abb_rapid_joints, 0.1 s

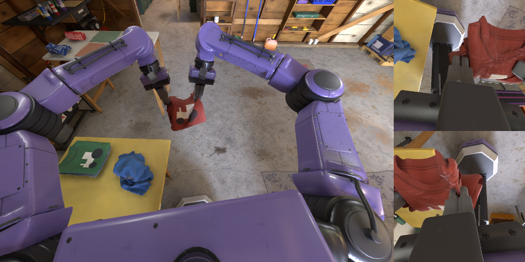R joints 101 25 88 73 -24 -116 91, 533 -69 285, -24 21 -95, -7 -98 -20, 5. L joints 103 24 83 72 -22 -113 88, 535 63 286, -24 -21 -95, 5 -98 21, 2. Torso joints 785. Base. Head -8 58. Camera 118 -9 687, 53 -7 -85, -14 -99 0
T_ROB_R: MoveAbsJ [100.6,25.1,87.7,73.4,-24.1,-116.4,91.4], vmax, fine, tool0;
T_ROB_R: g_MoveTo 5.1;
T_ROB_L: MoveAbsJ [103.3,23.7,83.5,72.1,-22.0,-113.5,87.6], vmax, fine, tool0;
T_ROB_L: g_MoveTo 1.9;
Set_torso [784.9];
Set_base [0.0,0.0,0.0];
Set_head [-7.9,57.9];

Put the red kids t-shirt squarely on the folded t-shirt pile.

T_ROB_R: MoveAbsJ [100.8,25.4,87.7,74.0,-24.1,-116.2,91.8], vmax, fine, tool0;
T_ROB_R: g_MoveTo 0.0;
T_ROB_L: MoveAbsJ [103.5,24.0,83.5,72.8,-22.1,-113.4,87.7], vmax, fine, tool0;
T_ROB_L: g_MoveTo 0.0;
Set_base [51.2,0.0,0.0];
